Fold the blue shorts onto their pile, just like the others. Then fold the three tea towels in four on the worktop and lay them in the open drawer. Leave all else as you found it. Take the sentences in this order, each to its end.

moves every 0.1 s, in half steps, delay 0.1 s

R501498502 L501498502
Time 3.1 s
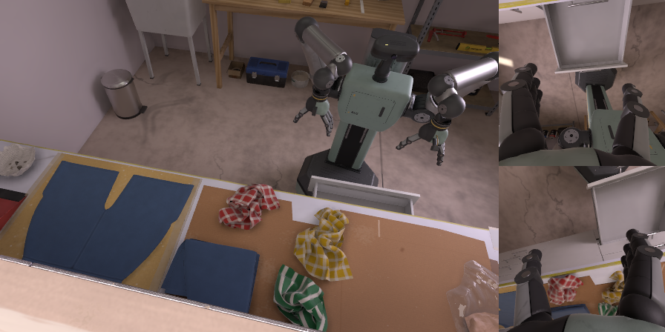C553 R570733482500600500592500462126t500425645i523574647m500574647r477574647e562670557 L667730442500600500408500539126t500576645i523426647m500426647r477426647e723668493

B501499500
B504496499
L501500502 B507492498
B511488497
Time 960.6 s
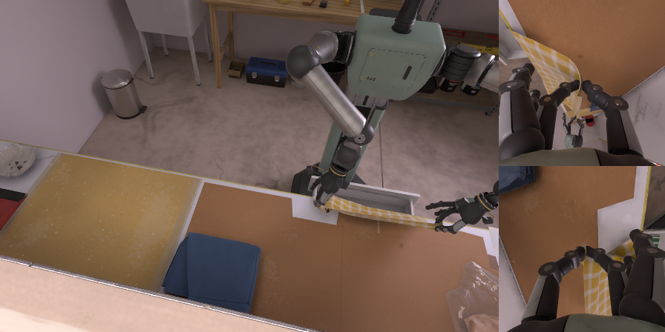C553 R565745392471592475521532593000t500498644i523578645m500509647r477578645e542640455 L667745369448585491478477405000t500508646i523423645m500492648r477423645e751664433

R486502458496500499500e507518490 L488498460496500499500
R488500460494498500500 L490498459494500500500t500484492m500525487
R490498459492498500500 L492498459494498500500t500482491m500528484
R490498459492498500500e504524491 L492496459493498498500t500480489m500531481
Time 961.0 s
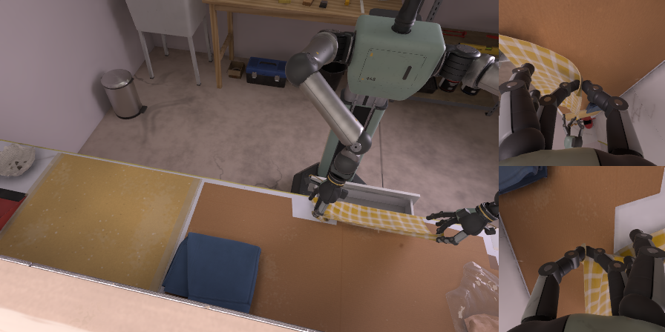C553 R563746382471592472521535591000t500498644i523578645m500509647r477578645e542644453 L664745359449586489478475406000t500508646i523423645m500492648r477423645e744664428

R488496460493498498500e498530492 L490496459493500498500t500478488m500534479
R486496460493500498500 L488496460494500500500t500480489m500531481
R487498462494500500500 L489496462494498500500t500485493i500501501m500524488r500501500
R490496467494498500500 L492494465494498500500i500501500m500525487
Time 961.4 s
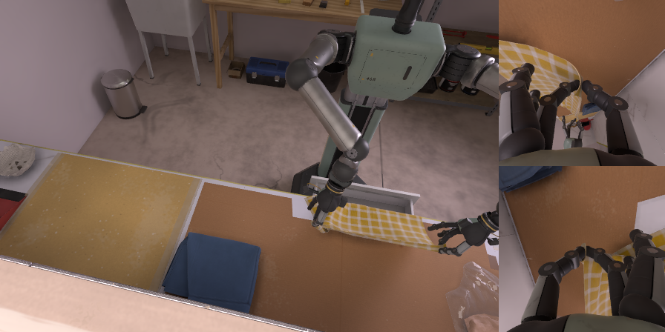C553 R561745373473590467520539590000t500498644i523578645m500509647r477578645e542648452 L662745350450585485479471407000t500508645i523423645m500492648r477423645e738664424

R492494471494498500500 L493494471496500499500t500486493m500523488
R493494477496500499500 L496494478496500499500t500484493m500525487
R492496481496500499500 L495494483496498499500t500486493m500523488
R494496487 L496496487t500484492i500499500m500525487r500499500
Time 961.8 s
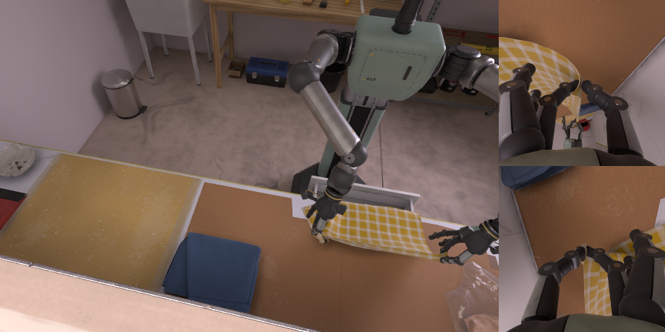C553 R559745365473589463520542588000t500498644i523578645m500509647r477578645e544650450 L660744342450585481479467408000t500508646i523424645m500492648r477424646e732665421

R495496491 L497496490498500499500t500486493m500523488
R496496495498500499500 L499496496t500484492m500525487
R498498501 L500496500t500482491m500528484
Lt500480489m500531481
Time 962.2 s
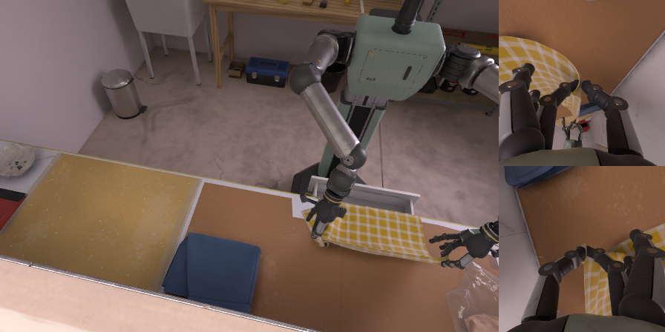C553 R558744362474589462520543588000t500498644i523578645m500509647r477578645e545650450 L660744339451585480479466408000t500508646i523423645m500492648r477423645e731664420

Lt500478488m500534479
Lt500476486m500537476
Lt500475485m500538474
hold
R496498501499500502500 L500498500498500501500
R495500497497500503500 L499498496496500501500
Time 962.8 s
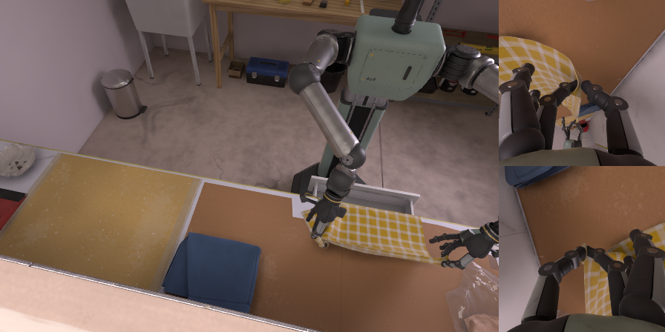C553 R558744362474589462520544588000t500498644i523578645m500509647r477578645e545650450 L660744339451585480479466408000t500508645i523423645m500492648r477423645e731665420

R496502493495502504500 L498500492494500502500
R495504491495502506500 L497502488494500500500
R494506487494502508500 L495504485492500500500
R494506485492504509500 L495504483492498502500
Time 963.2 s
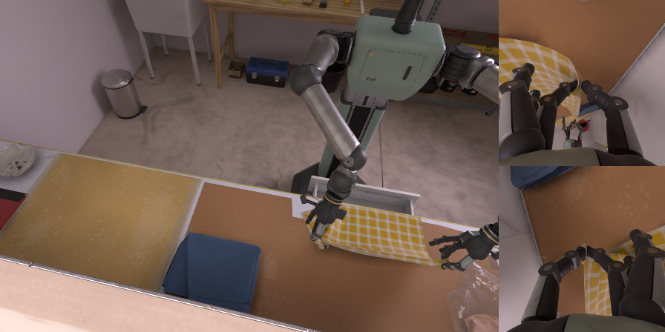C553 R558745360471587460519547586000t500498644i523578645m500509647r477578645e546651449 L660745337450584477479463409000t500508645i523423645m500492648r477423645e731665420

R494506485492504507500e512526490 L497504482490498503500
R494506485493502506500e508532491 L497504482490500501500
R492508486492502507500 L495504483490500501500
R491510484492502507500 L492504481490500503500
